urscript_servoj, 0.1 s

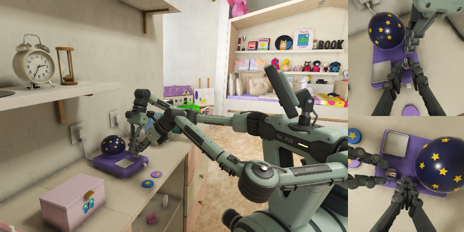R joints 81 57 -52 81 -96 100 -12, 637 -372 788, 27 19 -94, 55 -83 -1, 0. L joints 87 -9 -68 69 -116 67 20, 616 -311 803, 39 -59 -71, -83 -55 0, 19. Torso joints 121. Camera 799 483 1159, -38 -89 -25, -92 39 0
servoj([1.4069, 0.9923, -0.9034, 1.4151, -1.6752, 1.7505, -0.2121]) # right
rq_move(255) # right
servoj([1.5115, -0.1620, -1.1915, 1.2019, -2.0309, 1.1639, 0.3434]) # left
rq_move(213) # left
set_torso([0.121])

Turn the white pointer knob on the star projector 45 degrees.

servoj([1.3784, 1.0026, -0.9061, 1.4282, -1.6764, 1.7230, -0.2134]) # right
rq_move(254) # right
servoj([1.5013, -0.1833, -1.2016, 1.1639, -2.0391, 1.1403, 0.3298]) # left
